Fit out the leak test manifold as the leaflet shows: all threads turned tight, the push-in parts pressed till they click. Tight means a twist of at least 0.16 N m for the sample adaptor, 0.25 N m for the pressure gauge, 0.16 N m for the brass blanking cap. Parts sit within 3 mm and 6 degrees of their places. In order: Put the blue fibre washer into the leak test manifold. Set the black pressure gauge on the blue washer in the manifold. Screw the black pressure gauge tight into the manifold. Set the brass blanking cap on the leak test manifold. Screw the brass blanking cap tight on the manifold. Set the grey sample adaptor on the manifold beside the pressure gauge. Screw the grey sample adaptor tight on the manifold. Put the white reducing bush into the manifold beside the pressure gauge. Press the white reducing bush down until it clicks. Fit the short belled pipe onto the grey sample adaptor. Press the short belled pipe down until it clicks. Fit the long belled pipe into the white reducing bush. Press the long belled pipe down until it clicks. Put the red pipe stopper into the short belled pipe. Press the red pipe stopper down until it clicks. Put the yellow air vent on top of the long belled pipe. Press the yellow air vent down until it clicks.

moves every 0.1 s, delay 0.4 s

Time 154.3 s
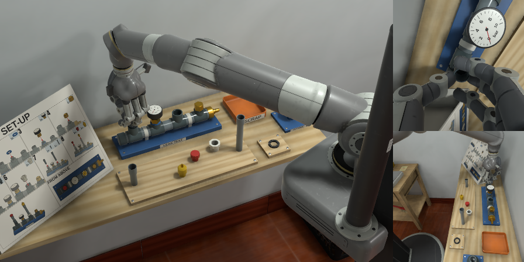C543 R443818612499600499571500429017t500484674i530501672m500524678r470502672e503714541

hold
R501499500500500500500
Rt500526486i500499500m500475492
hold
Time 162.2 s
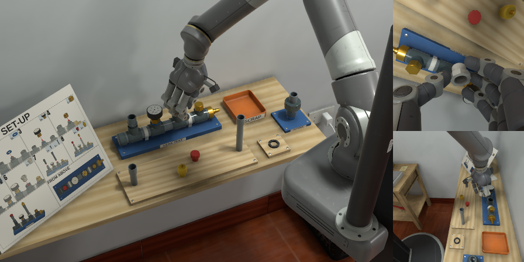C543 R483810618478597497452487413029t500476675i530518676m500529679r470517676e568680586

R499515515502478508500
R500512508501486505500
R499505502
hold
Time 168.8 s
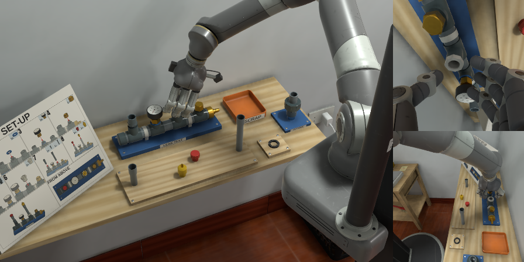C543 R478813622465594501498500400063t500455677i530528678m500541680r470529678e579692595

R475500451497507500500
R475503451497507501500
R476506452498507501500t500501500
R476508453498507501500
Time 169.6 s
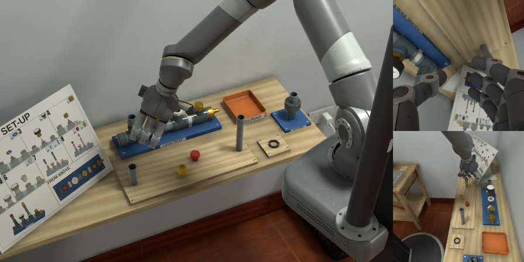C543 R455811578463593503475493403038t500468676i530529678m500530678r470529678e552677576

R497510494
hold
hold
hold
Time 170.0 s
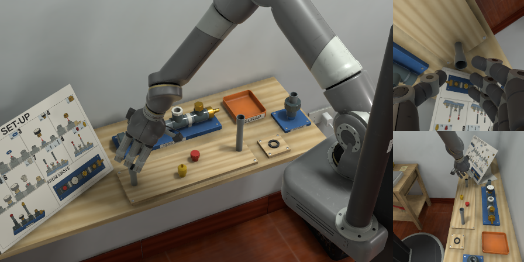C543 R450818568463593503468491406038t500468676i530530678m500530678r470529678e538678566

R500512500
R500522500
R500521500
R500514500
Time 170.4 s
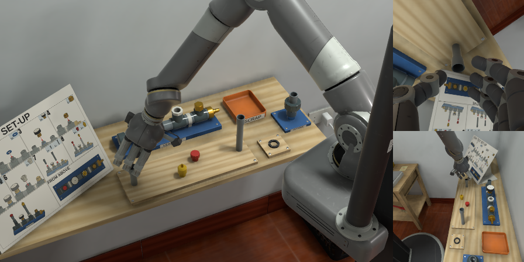C543 R449819567463593503468490406038t500468676i530530678m500530678r470529678e537678566

R500507500
hold
R500500500
hold
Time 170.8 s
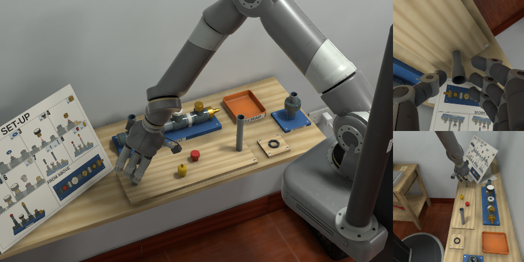C543 R449827567463593503468490406038t500468676i530530678m500530678r470529678e532682565

Rt500505500i500496500m500496500r500496500
Rt500512500i500488500m500488500r500488500
Rt500512500i500488500m500488500
Rt500504499i500498500m500498500r500498500
Rt500507497i500498499m500497498r500499499
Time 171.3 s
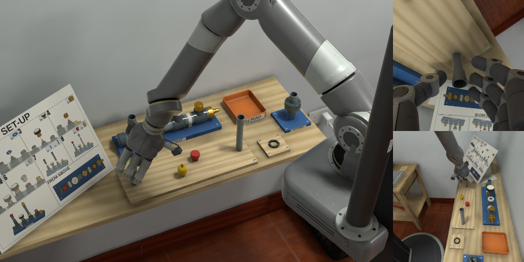C543 R450828567463593503468490406034t500470676i530527678m500527678r470527678e531682564

Rt500511495i500497498m500493497r500497498
R500499500t500511496i500495498m500491497r500495498
R500491500t500511497i500495499m500489497r500495499
R500482500t500509497i500497499
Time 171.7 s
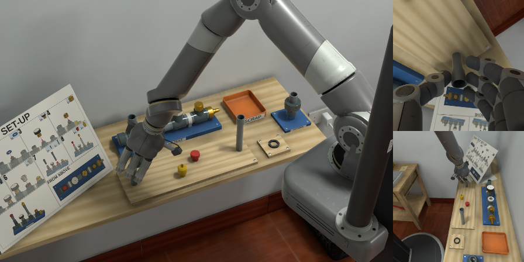C543 R450828567463593503468490406023t500477676i530520678m500523678r470521678e531682564

R500477500t500509497m500487496
R501478500i500498500m500486496r500498500
R501487500
hold
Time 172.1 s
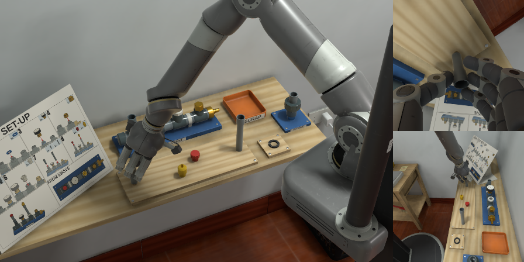C543 R449823567463593503468490406021t500480675i530515676m500525679r470515676e534680565

hold
hold
R500489505500501501500
R499477511499502501500
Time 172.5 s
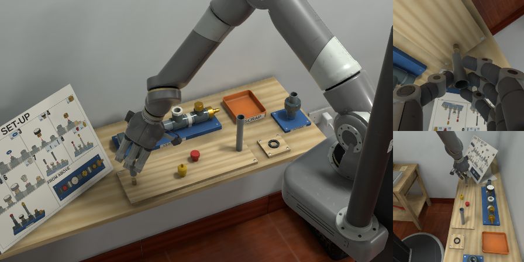C543 R450818567463593503468490406021t500480675i530513676m500525679r470514676e538677566

R499470522499504500500
R498468533499505500500m500485496
R497470540498506501500
R497472545498506501500
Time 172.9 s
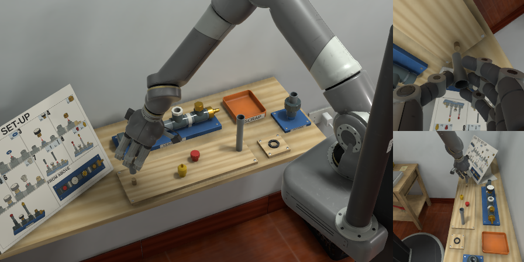C543 R449811571463593503466490407021t500480675i530513676m500525679r470513676e541676567

R498476548499506501500
R497481549499507501500
R497487549498507501500
R497494546498506501500
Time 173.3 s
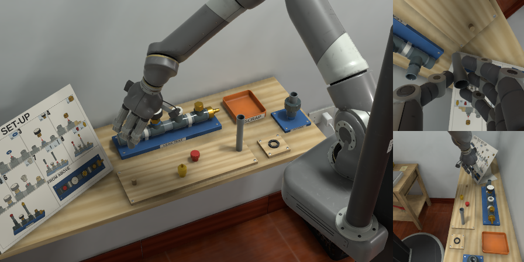C543 R448800586462593505458488410021t500480675i530513676m500524679r470513676e552675575

R498505534499505501500t500509498m500484495
R499513518500504500500
R499510507
Rt500510497i500499500r500499500
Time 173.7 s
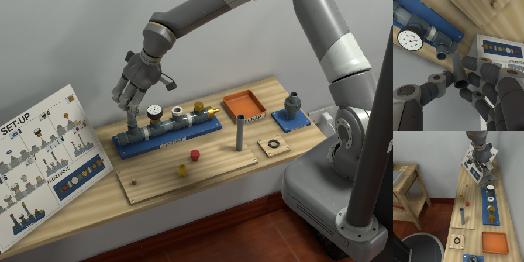C543 R447794608462592506450485415021t500480675i530513676m500524679r470513676e557681582

hold
R501500499
R500501499t500509497m500485495
R500504499502500500500t500508497m500487496
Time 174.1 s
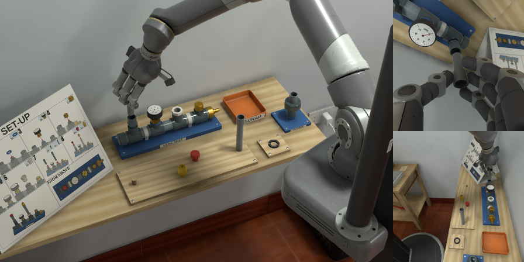C543 R447797613462592507447484417021t500480676i530513676m500524679r470513676e555684584

R500506499503500499500t500507498i500501500r500501500e496500498
R500506499m500486495
R500506500m500485495
R501505501
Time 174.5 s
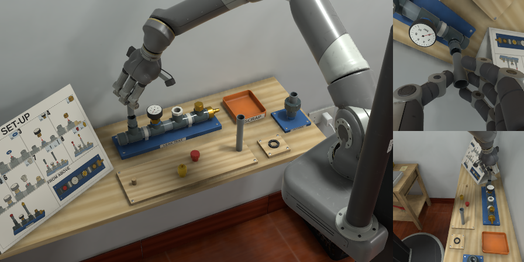C543 R447798613462592508447486416021t500480676i530512676m500524679r470513676e555684583

R500505500
R500507500
R500509500
R499509500
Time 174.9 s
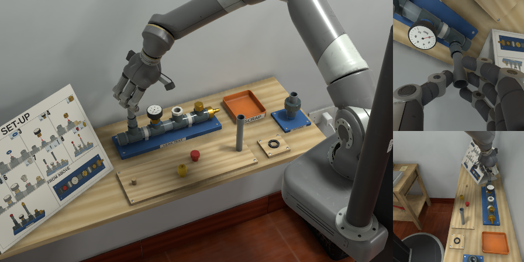C543 R447801613463592510447487416021t500479676i530513676m500524679r470513676e554685583

R500509499
R500506499
R500502500
hold
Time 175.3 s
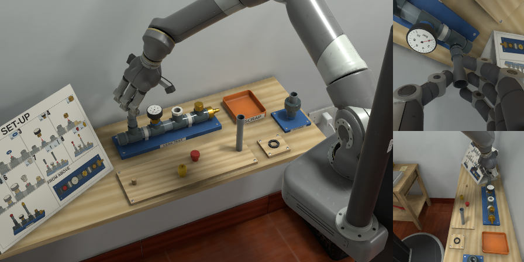C543 R447804613463592510447487416021t500479676i530513676m500524679r470513676e552687584

hold
R500500500500501500500t500505498m500489497
Rt500502499m500496499
R500500500499501500500t500499500i500501500m500501500r500501500
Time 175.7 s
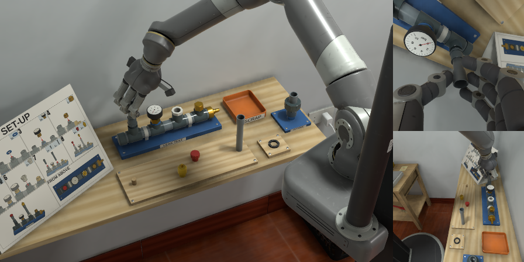C543 R447806613463592510447487416021t500479676i530513676m500524679r470513676e552687584

R500499500t500498500i500502500m500502500r500502500
R499492499502500498500t500497500i500504500m500503500r500504500
R498485498506500496500t500496500i500505500m500504500r500505500
R496481495508501495500t500494500i500509501m500504499r500509501
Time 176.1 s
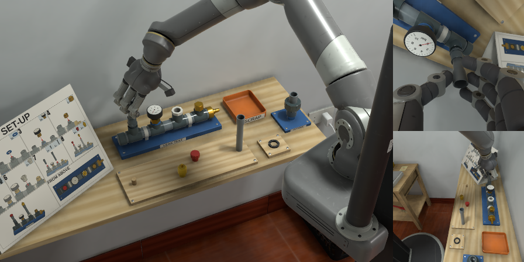C543 R447806612463592510446487417023t500478676i530513676m500525679r470514676e552687584

R496482496508502494500i500508502m500500499r500508502
R497489498506502496500i500507501m500498499r500506501
Ri500504501r500503501
hold
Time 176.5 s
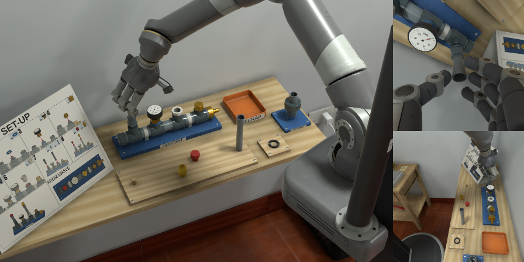C543 R446800612467593516445495417031t500474676i530519676m500529679r470519676e548682578

Rm500499500r500501500
R500499500t500506499i500496500m500496500r500496500
Ri500495500m500495500
Rt500506500i500495500m500495500r500496500
